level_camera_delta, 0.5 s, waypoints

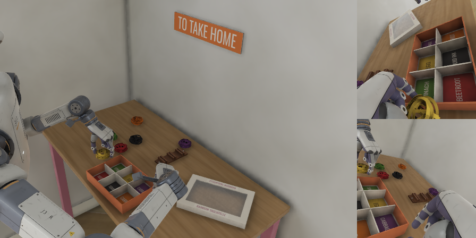R -55 777 858, -27 91 32, 9 -31 95, 5, tips 15 32 125, 15 62 125, 7 43 74, -10 40 66, -22 39 59. L -289 830 1102, -2 100 -4, -96 -1 30, 40, tips 15 -9 124, 15 -84 125, 6 -44 66, -10 -41 59, -22 -41 53. Base. Camera 905, 2 51 86, 100 -3 0

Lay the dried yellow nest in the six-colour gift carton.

R500500500500500500499t500500500i499500500m500500500r500500500l500500500 L612506418505474498485t500494500i500506500m500500500r500500500l501501501 B500500500
